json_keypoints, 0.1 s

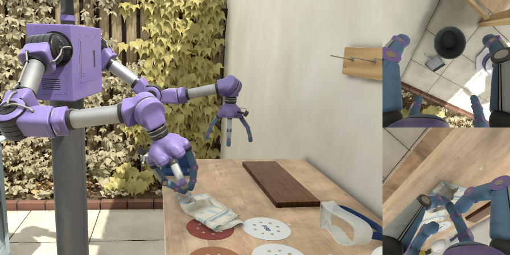R 607 -535 927, 43 11 -89, 86 24 45, 0, tips 0 -9 178, 34 0 133, 0 10 178, -34 0 132. L 737 258 892, 0 0 -100, 0 -100 0, 195, tips 0 110 179, 110 0 179, 0 -110 179, -110 0 179. Camera 717 -1598 1354, -9 97 -22, 99 10 3
{"right": {"points": [555.3, -548.8, 1034.3, 598.6, -537.5, 922.5, 615.8, -532.8, 931.4], "thumb": [0.0, -9.4, 178.2], "index": [34.1, -0.2, 132.8], "middle": [-0.1, 10.2, 178.3], "ring": [-34.5, -0.2, 132.3]}, "left": {"points": [736.4, 258.3, 1012.3, 736.5, 150.6, 892.3, 736.6, 366.0, 892.3], "thumb": [0.0, 109.8, 178.8], "index": [109.9, 0.0, 178.8], "middle": [0.0, -109.9, 178.8], "ring": [-109.9, 0.0, 178.8]}}

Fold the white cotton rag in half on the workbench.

{"right": {"points": [562.1, -541.1, 1027.0, 609.0, -529.8, 916.6, 626.0, -525.5, 926.2], "thumb": [0.0, -7.2, 177.1], "index": [34.1, -0.2, 133.1], "middle": [-0.1, 2.8, 174.3], "ring": [-34.7, -0.3, 132.0]}, "left": {"points": [736.4, 258.2, 1012.2, 736.5, 150.6, 892.1, 736.6, 366.0, 892.4]}}
